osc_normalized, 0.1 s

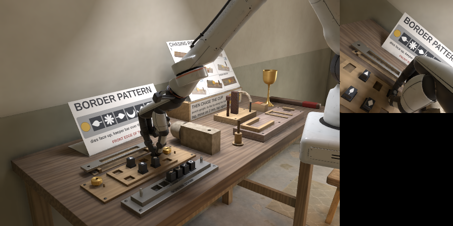R 606 278 44, 0 0 -100, 97 -26 0, 2, tips 21 48 176, 23 82 178, 9 61 102, -14 57 91, -30 56 82. Base. Camera 149 996 413, 46 -84 -29, -88 -48 -3

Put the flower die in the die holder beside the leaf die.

[0.000, 0.001, 0.036, 0.000, 0.000, 0.000, 1.00, 0.000, 0.000, 0.000, 0.000, 0.000, 0.000, 0.000, 0.001, -0.013, 0.000, 0.000, -0.010, 0.002, 0.001, -0.008, 0.000, 0.000, 0.000]
